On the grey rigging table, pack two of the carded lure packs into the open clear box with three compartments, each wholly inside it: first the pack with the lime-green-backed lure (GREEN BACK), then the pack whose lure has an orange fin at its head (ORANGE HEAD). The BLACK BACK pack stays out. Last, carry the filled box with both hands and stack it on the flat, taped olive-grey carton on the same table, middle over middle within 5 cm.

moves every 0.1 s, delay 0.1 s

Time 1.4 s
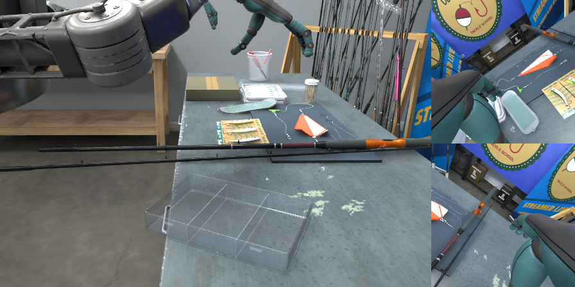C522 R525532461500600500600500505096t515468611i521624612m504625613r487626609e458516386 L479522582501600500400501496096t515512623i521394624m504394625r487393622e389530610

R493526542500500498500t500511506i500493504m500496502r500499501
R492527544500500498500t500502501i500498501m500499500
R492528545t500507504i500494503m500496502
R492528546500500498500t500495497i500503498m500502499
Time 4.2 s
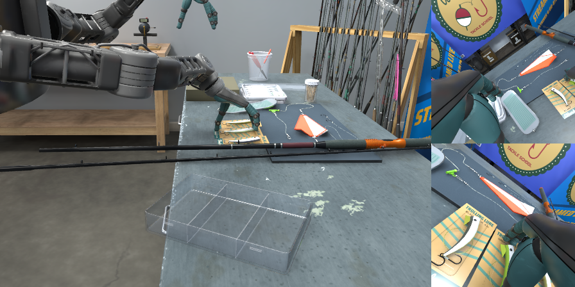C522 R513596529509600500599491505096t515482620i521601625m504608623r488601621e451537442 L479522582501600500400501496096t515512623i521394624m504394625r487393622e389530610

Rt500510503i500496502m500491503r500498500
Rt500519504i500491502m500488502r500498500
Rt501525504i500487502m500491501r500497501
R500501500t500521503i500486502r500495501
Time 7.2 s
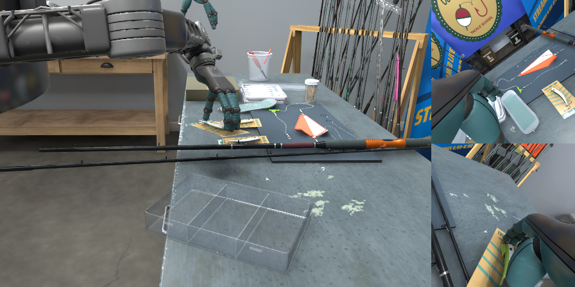C522 R497573468496599491557495418096t515487622i521603625m505603625r488603621e460510407 L479522582501600500400501496096t515512623i521394624m504394625r487393622e389530610

R490501460499519502500e496478479
R490501459500519502500e495479478
R491501459500520503500e493478479
R491501459500520503500e492478480
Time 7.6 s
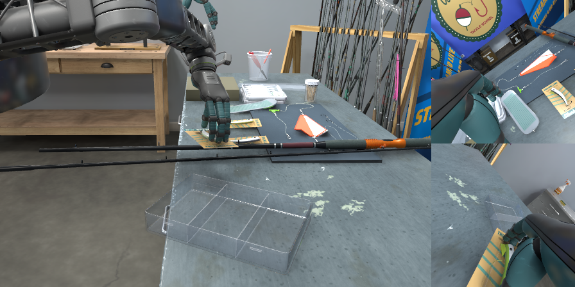C522 R493573451490599493532496405096t515487622i521603625m504603625r488603621e458501398 L479522582501600500400501496096t515512623i521394624m504394625r487393622e389530610

R490500460500519503500e490476480
R490500460500519502500e489477480
R490501460500519502500t496514502i499483503m500490501e490485477
R490501459500520502500e491495472
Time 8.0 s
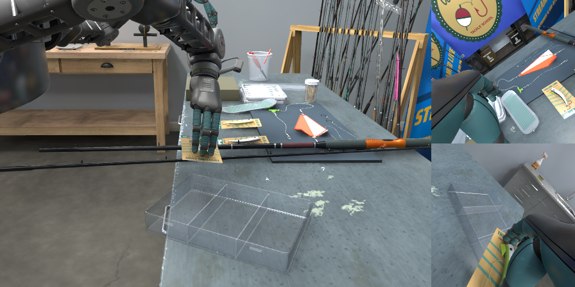C522 R489574434486599496505497400096t515487622i521603625m504603625r488603621e454492389 L479522582501600500400501496096t515512623i521394624m504394625r487393622e389530610

R490501459501520503500e490500468
R490503459501519502500
R491505460501518502500
R491509461501518502500
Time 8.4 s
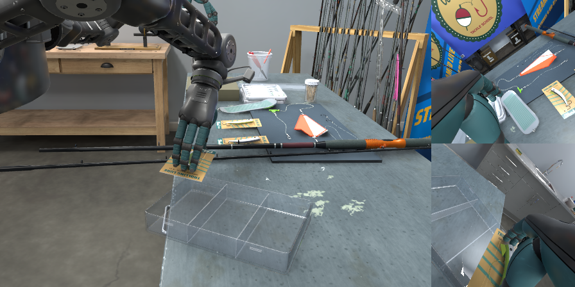C522 R485575417483598503477498403096t515486622i521603625m504603625r488602621e449493375 L479522582501600500400501496096t515512623i521394624m504394625r487393622e389530610

R491512465501516502500
R493515475500512501500
R496516486500507501500
R499511494
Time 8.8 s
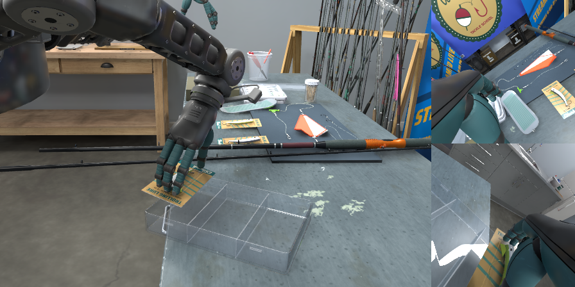C522 R482581406482598507459499409096t515486622i521603625m504603625r488602621e446497366 L479522582501600500400501496096t515512623i521394624m504394625r487393622e389530610

hold
hold
hold
R507499504501501500500
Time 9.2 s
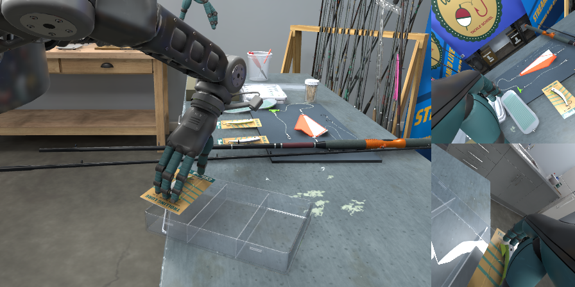C522 R482582406482598507459499409096t515486622i521603625m504603625r488602621e446498366 L479522582501600500400501496096t515512623i521394624m504394625r487393622e389530610

R513498506
R511501505
R504505502
R500510500
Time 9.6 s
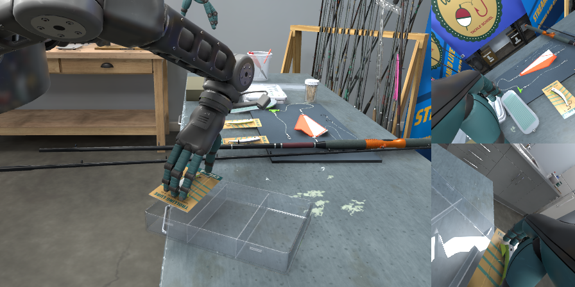C522 R485582408482598508458499409096t515486622i521603625m504603625r488602621e448499369 L479522582501600500400501496096t515512623i521394624m504394625r487393622e389530610

R500512500
R502514500501500499500t497513502r501493502
R502514499e503504503
R500515499498500496500
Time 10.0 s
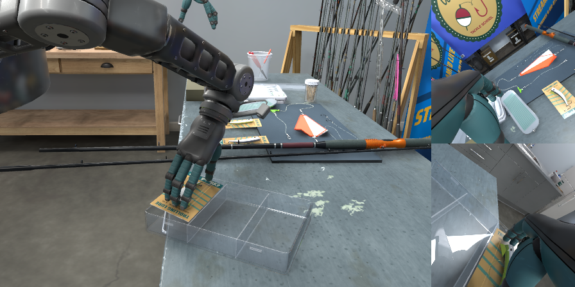C522 R486588408482598509458500409096t515486622i521602625m504602625r488602622e449501369 L479522582501600500400501496096t515512623i521394624m504394625r487393622e389530610

R499515501496500491500
R498515502495500489500t497514502m500491501r501495501
R497514501495500489500
R498511500496500492500
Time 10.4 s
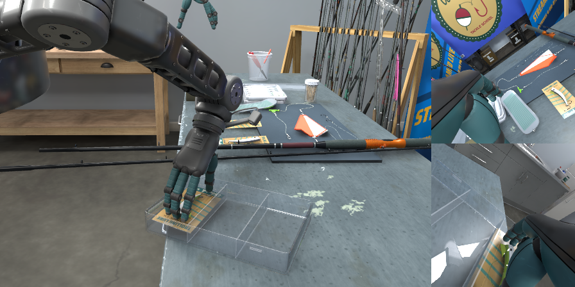C522 R486594408496600502458500409096t515486622i521602625m504602626r488602622e450501370 L479522582501600500400501496096t515512623i521394624m504394625r487393622e389530610

R499507500498500495500
R500503500
hold
hold
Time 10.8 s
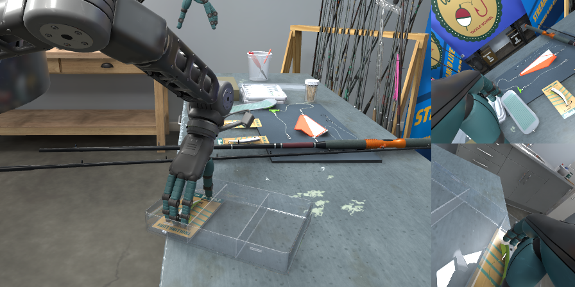C522 R486596408500600500458500409096t515486622i521603625m504603626r488603622e450502371 L479522582501600500400501496096t515512623i521394624m504394625r487393622e389530610

R500502500t499507502i500492502m500495501r500497501
Rt500501500i500499500m500500501r500500501
R500502500t500498500i500502500m500502500r500502500
R500501500t500497499i500504499m500504499r500505499
R500496500t500494498i500510496m500511495r500510495
R500490500t500488493i500517489m500519488r500513493
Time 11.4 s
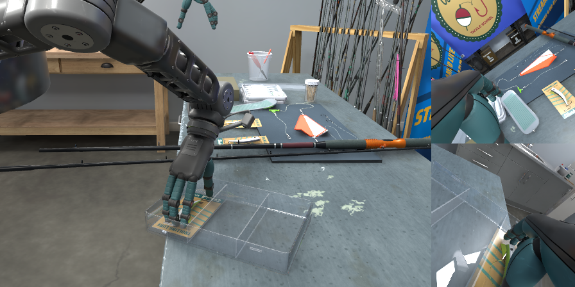C522 R486596408500600500458500409096t515482621i521606624m504607625r488608621e450501371 L479522582501600500400501496096t515512623i521394624m504394625r487393622e389530610

R500482500t502490493i500515490m500514491
R500475501t501494495i500509493m500507495r500508495
R502465505500497500500t499500498i500501498r500505497
R504459510500494501500t499501500m500499501
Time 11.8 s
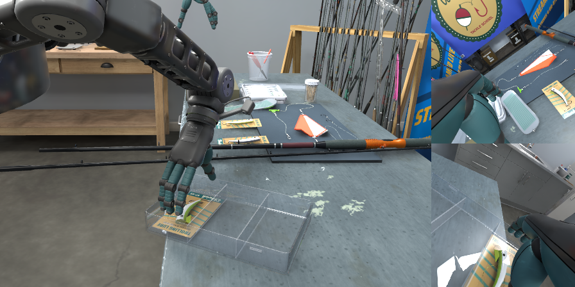C522 R486585408500600500460500408096t516473615i521621615m504621616r488620614e448497369 L479522582501600500400501496096t515512623i521394624m504394625r487393622e389530610

R506465520499489501500i500499501e499480512
R508476528499484500500e505484522
R509486533499481500500
R509492533499481501500
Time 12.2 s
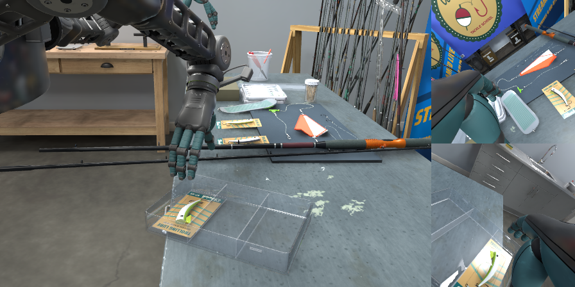C522 R489574419500600499480499402096t515473615i521620615m504620617r488621613e449490376 L479522582501600500400501496096t515512623i521394624m504394625r487393622e389530610

R509497532499481501500
R510499532500481500500
R510500532500481500500
R509500531499481500500
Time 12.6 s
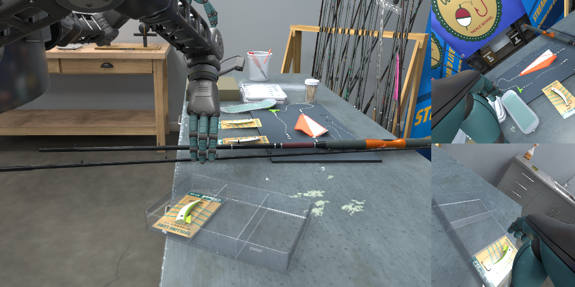C522 R493573432499600498507498400096t515473615i521620616m504620617r488621613e452490386 L479522582501600500400501496096t515512623i521394624m504394625r487393622e389530610

R509500532499481499500
R509500532500481499500
R509500532500482500500
R510500532499482500500
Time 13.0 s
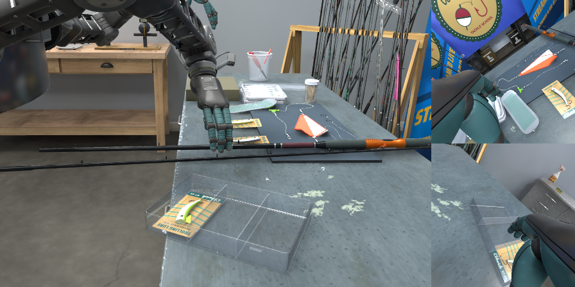C522 R496573445500600497534497406096t515473615i521620616m504620617r488621613e454490395 L479522582501600500400501496096t515512623i521394624m504394625r487393622e389530610

R510500532499481499500
R509500532500481499500
R509500531500481499500e500497519
R509500532500481499500e500498519
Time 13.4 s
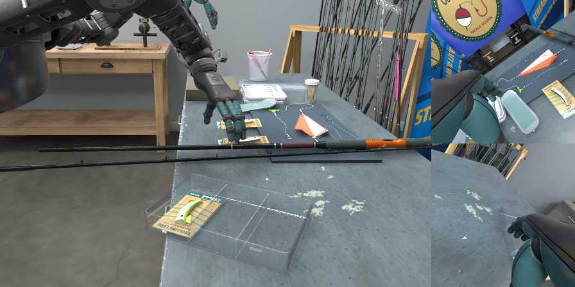C522 R500573459502600496558495419096t515473615i521620616m504620617r488621613e455490404 L479522582501600500400501496096t515512623i521394624m504394625r487393622e389530610

R509499532499481499500e502504515
R509500532499481500500e505513509
R509500531500481500500e504512509
R509500531500482499500e502507511
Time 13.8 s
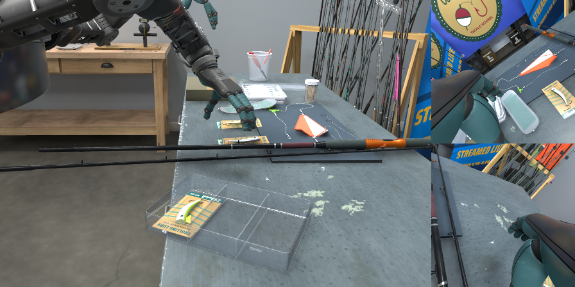C522 R504573472503600495579495438096t515473615i521620616m504620617r488621613e456493409 L479522582501600500400501496096t515512623i521394624m504394625r487393622e389530610

R509500532500481499500
R509500532500481499500
R509500531500481499500
R509501531500481499500
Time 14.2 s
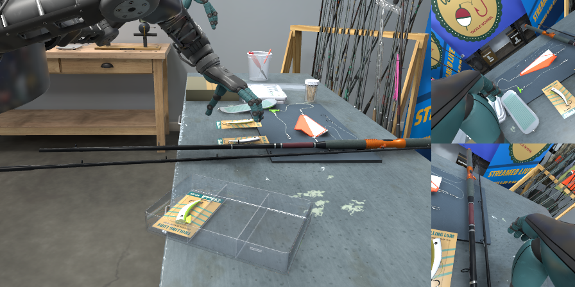C522 R508573486506600496592493462096t515473615i521620616m504620617r488621613e457495415 L479522582501600500400501496096t515512623i521394624m504394625r487393622e389530610

R509503532500481499500
R509506532500481499500e503515510
R509513532501481499500e506527507
R509521529501482499500e508538505
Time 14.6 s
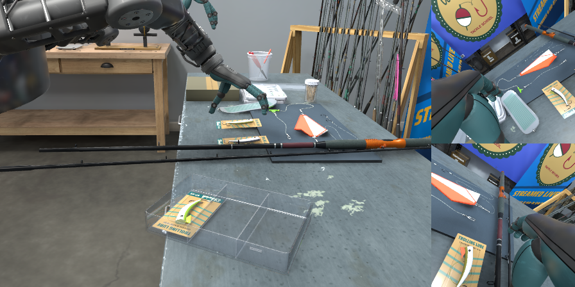C522 R512576499508600497599492489096t515473615i521620616m504620617r488621613e458502419 L479522582501600500400501496096t515512623i521394624m504394625r487393622e389530610

R507532523500486499500e507547504
R505539515500491499500e505551502
R502536507e502545500
R500526501e500532497
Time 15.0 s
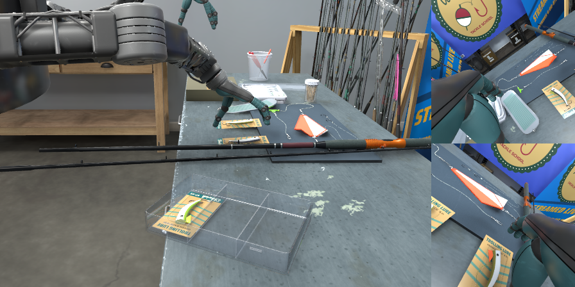C522 R514590507508600498600492504096t515473615i521620616m504620617r488621613e460521421 L479522582501600500400501496096t515512623i521394624m504394625r487393622e389530610

R500514499
hold
hold
hold
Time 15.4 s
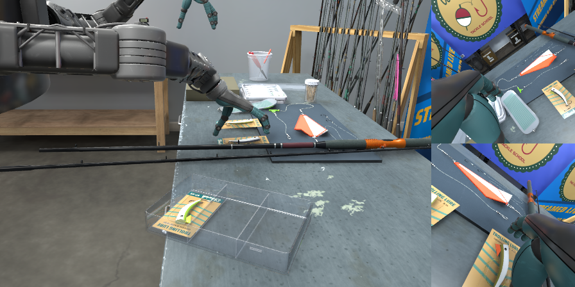C522 R514593507509600499600491503096t515473615i521620616m504620617r488621613e460525420 L479522582501600500400501496096t515512623i521394624m504394625r487393622e389530610

R499505504501498500500t500503502i500493504m500494504r500493504e499510498
R498510507502497500500t500512507i500487508m500488507r500487508e499519500
R499511506t500512507m500488507e498519500
R500508502i500488506m500488505r500489505e498515499
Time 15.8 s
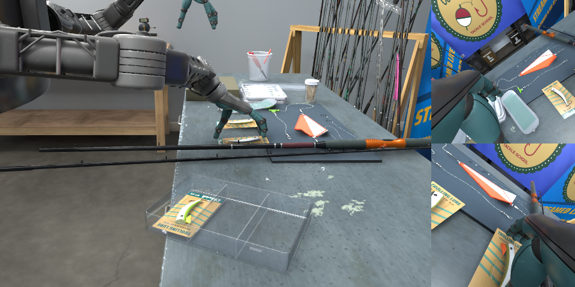C522 R513596508509600500599491506096t515479619i521612621m504612622r488612618e459529420 L479522582501600500400501496096t515512623i521394624m504394625r487393622e389530610

R501505500t500504502i500487503m500489502r500488502e498511498
Rt500509503i500495501m500490501r500489501e499508499
Rt500501500i500503499m500493501r500495500
Rt500501500m500493501r500502500
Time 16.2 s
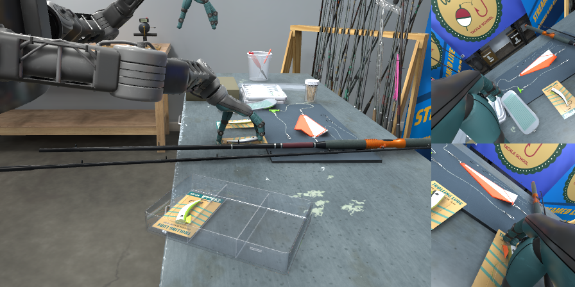C522 R514597509510600501599490506096t515483621i521603624m504603624r488601621e459533420 L479522582501600500400501496096t515512623i521394624m504394625r487393622e389530610

Rt500501500
Rt500508503i500499500m500497501r500498501
Rt500517505i500494502m500494502
Rt500525505i500490502m500492501
R499504499t500525505i500490502m500490501r500497501
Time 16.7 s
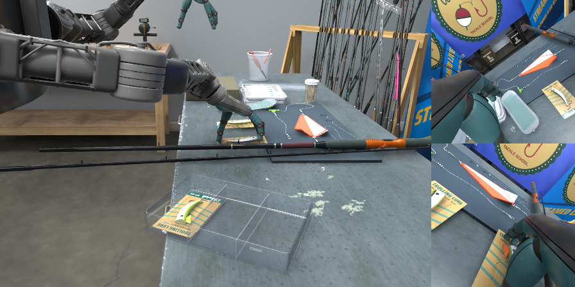C522 R514597509510600501599490506096t515484621i521605624m504603625r488603622e459533420 L479522582501600500400501496096t515512623i521394624m504394625r487393622e389530610

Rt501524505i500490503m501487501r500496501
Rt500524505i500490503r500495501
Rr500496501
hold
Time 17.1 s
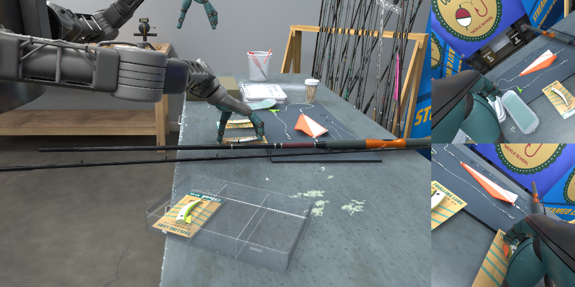C522 R514596509509600501599491506096t515485622i521604625m504602625r488603622e459533420 L479522582501600500400501496096t515512623i521394624m504394625r487393622e389530610

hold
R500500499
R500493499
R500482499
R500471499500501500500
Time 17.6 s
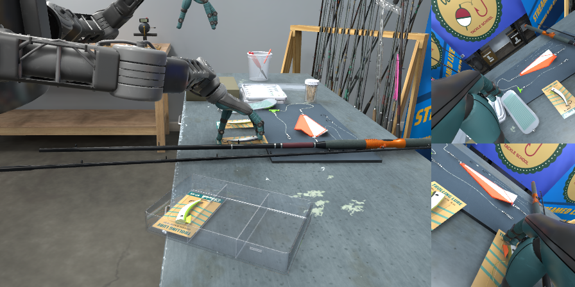C522 R513593509509600501599491506096t515485622i521604625m504602625r488603622e459532419 L479522582501600500400501496096t515512623i521394624m504394625r487393622e389530610

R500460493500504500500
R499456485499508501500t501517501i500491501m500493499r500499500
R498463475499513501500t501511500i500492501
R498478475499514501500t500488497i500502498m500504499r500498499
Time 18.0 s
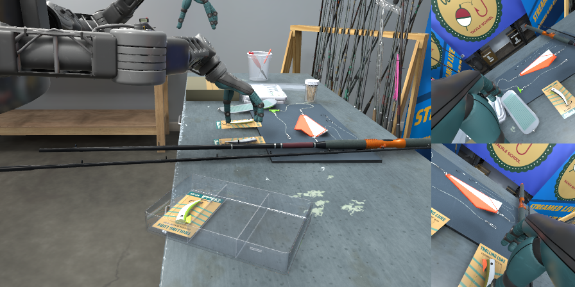C522 R513578504509600500600491498062t515513627i521591627m504589625r488599623e460525417 L479522582501600500400501496096t515512623i521394624m504394625r487393622e389530610

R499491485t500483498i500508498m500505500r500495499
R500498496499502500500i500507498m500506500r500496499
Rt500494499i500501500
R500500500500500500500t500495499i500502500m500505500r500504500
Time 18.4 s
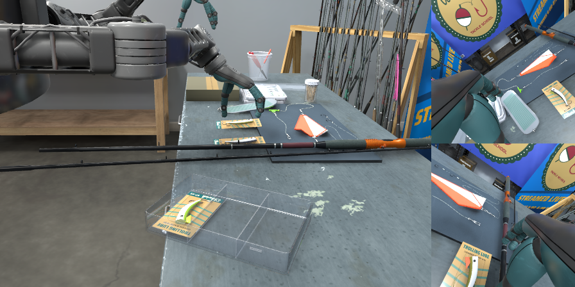C522 R513575499508600498599492488081t515499625i521596625m504594625r488595621e461522414 L479522582501600500400501496096t515512623i521394624m504394625r487393622e389530610

R500500501500499500500t500486497i500514497m500516499r500516498
R499500503500498500500t500479493i500523491m500522494r500524492
R498501505500497500500t502479490i500520490
R498502507500496500500m500512493
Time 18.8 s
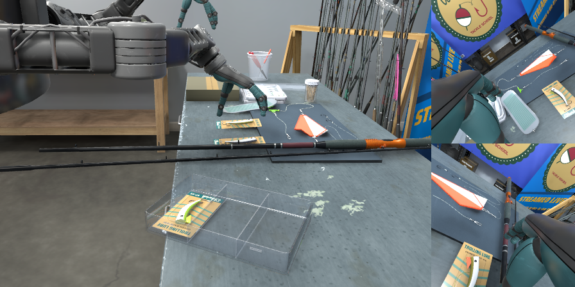C522 R513575500508600498599492491096t516480619i521615619m504614620r488617615e461522414 L479522582501600500400501496096t515512623i521394624m504394625r487393622e389530610

R498504508500495500500t499494495r500504497
R498506509500494500500r500502499
R497511510501494500500
R497516510501494500500
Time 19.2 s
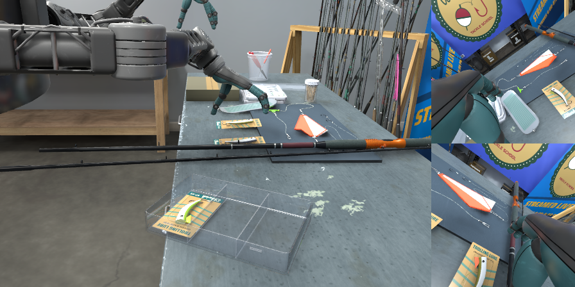C522 R512577503508600499600492498096t515475615i521619615m504620617r488621613e460522415 L479522582501600500400501496096t515512623i521394624m504394625r487393622e389530610

R497519508500495499500t500499500
R498520506500496499500
R499519504
R499517502500499500500
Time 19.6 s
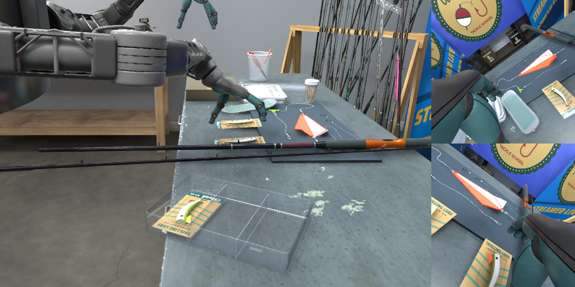C522 R511585506509600500599491504096t515474615i521619615m504620617r488621613e460527417 L479522582501600500400501496096t515512623i521394624m504394625r487393622e389530610

R499514501500499500500
R500512500
R501510500
R500508500
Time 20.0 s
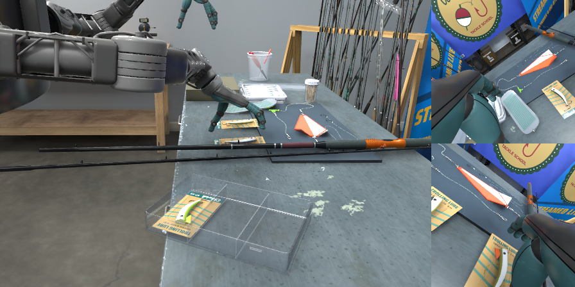C522 R511591507509600500599491505096t515474615i521619615m504620617r488621613e460529417 L479522582501600500400501496096t515512623i521394624m504394625r487393622e389530610

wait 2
R500500500
hold
Rt500501501i500499501m500498502r500497502
R500504500t500511507i500489508m500488508r500488508
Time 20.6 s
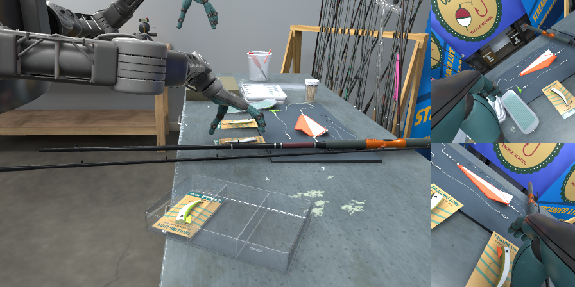C522 R511592507509600500599491505096t515474615i521619615m504620617r488620613e460530417 L479522582501600500400501496096t515512623i521394624m504394625r487393622e389530610

R500510499500499501500t500512507r500488508
R500513499i500486508m500487506r500487506
R501512499t500508503i500483504m500487502r500486502
R501508500t500513503i500486502m500488501r500487501
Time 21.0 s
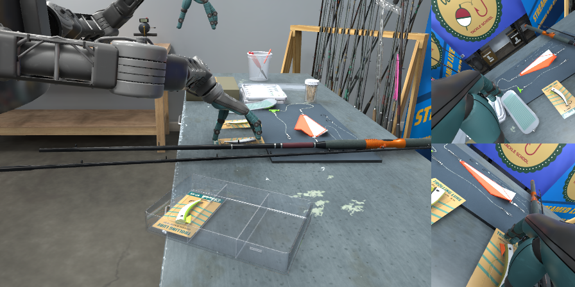C522 R511596506508600500599492506096t515486622i521604625m504604625r488604621e459531417 L479522582501600500400501496096t515512623i521394624m504394625r487393622e389530610

R501504500t500507502i500495501m500499500r500494500
R499504500t501509503i500496502m500500501r500498500
hold
Rt501510503i500494502m500498501r500499500
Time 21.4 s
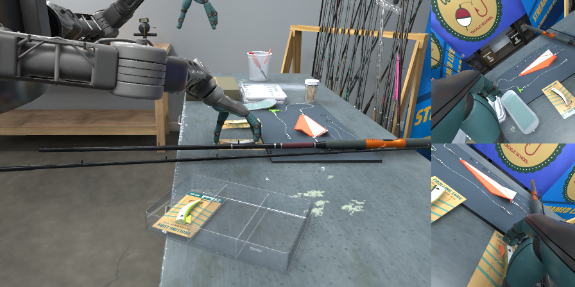C522 R511596506509600500599491506096t514486622i521603625m504604625r488598621e459532417 L479522582501600500400501496096t515512623i521394624m504394625r487393622e389530610

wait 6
R500502500t501506502i500496501m500498500
R500501500t500501500i500499500m500499500
Rt500499500i500502500m500502500r500502500
R499502500500500501500t500497499i500504499m500504499r500504500
R499502500500500503500t500495498i500506498m500507497r500510500
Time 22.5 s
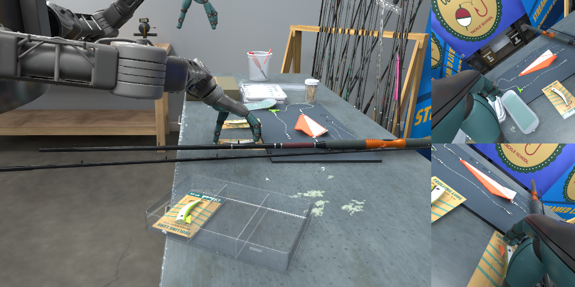C522 R511597506508600500599492506096t514484622i521605624m504606625r488599621e459532418 L479522582501600500400501496096t515512623i521394624m504394625r487393622e389530610

R500503499500500504500t501494496i500508496m500509495r500513497
R500504499500500505500t501497498i500505497m500506497r500515495
R500503500500500504500t500501499i500506496m500502499r500509496
Rt500503501r500502499
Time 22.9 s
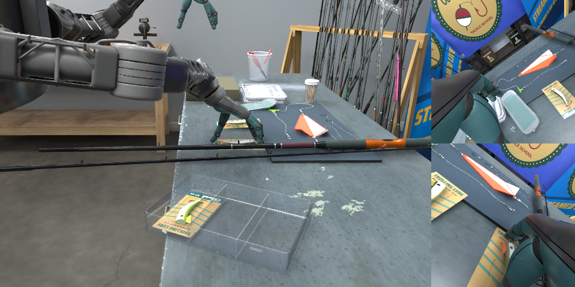C522 R511598506503600500600497506096t515479619i521609623m504613621r488614618e459532418 L479522582501600500400501496096t515512623i521394624m504394625r487393622e389530610

Rm500499501r500498501
hold
hold
Rt500511505i500484503m500489503r500488504
Rm500488503r500487503
